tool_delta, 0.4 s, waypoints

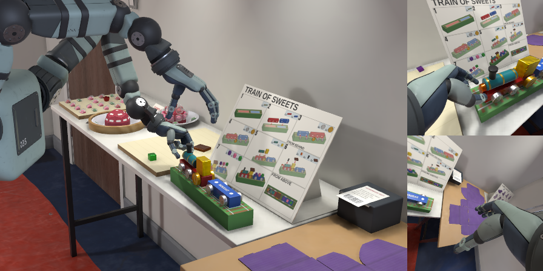R -24 357 1163, 0 100 0, 99 0 -13, 81, tips 13 -10 103, 18 89 104, 3 90 105, -11 90 102. L -55 598 1560, 29 73 -62, -90 -1 -44, 16, tips 12 -20 105, 13 -60 105, 5 -37 57, -8 -34 51. Base. Camera 685, 0 33 95, 100 -1 0

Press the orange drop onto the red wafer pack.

R500500500 L498517495492494493499t500500500i500503500m500500504r500500504 B500500500
